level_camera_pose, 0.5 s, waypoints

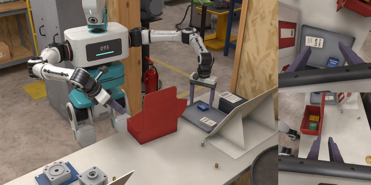R -91 727 1160, 53 77 36, 50 6 -87, 25. L 313 878 1444, -1 100 0, -86 -1 50, 93. Base. Camera 1812, -1 49 87, 100 2 0
R477682540553577536550506413025 L578719611499600500414499550093 B500500500

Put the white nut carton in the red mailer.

L589728606500600500432500573093
